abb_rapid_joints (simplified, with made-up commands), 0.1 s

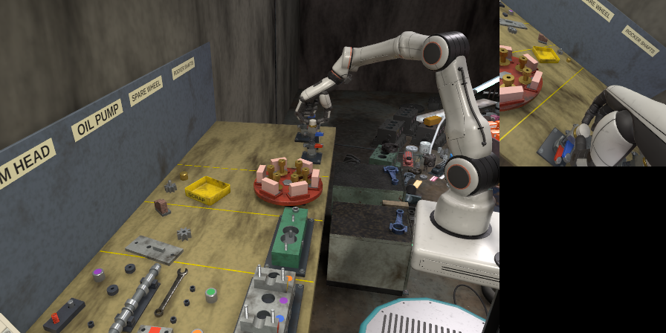R joints 41 22 86 20 66 -91, 614 -310 158, -1 3 -100, 97 26 0, 10, tips 24 44 156, 25 89 158, 9 61 105, -14 57 94, -30 56 85. Torso joints 464. Camera 247 1145 737, 37 -81 -46, -92 -39 -4
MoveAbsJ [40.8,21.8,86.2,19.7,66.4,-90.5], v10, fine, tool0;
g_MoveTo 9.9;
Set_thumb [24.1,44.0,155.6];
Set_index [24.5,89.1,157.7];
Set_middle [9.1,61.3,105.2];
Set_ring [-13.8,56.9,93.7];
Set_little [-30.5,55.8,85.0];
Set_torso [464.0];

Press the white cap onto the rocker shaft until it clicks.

MoveAbsJ [40.8,21.9,86.2,19.7,66.4,-90.5], v10, fine, tool0;
g_MoveTo 0.0;
Set_thumb [25.1,52.3,149.9];
Set_index [27.1,75.9,150.6];
Set_middle [9.1,60.8,101.2];
Set_ring [-13.8,57.4,90.2];
Set_little [-29.5,55.8,81.5];
